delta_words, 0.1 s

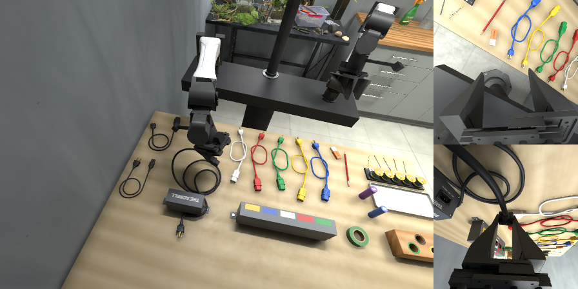R 17 607 404, 37 90 -24, 52 1 85, 24. L 557 470 612, -11 90 -42, -86 -29 -41, 75. Camera 707, 6 80 60, 100 -7 0

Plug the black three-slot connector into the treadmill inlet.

R left 2 up 2 near 16 tipnear 1 cw 14 tipleft 2 close 10
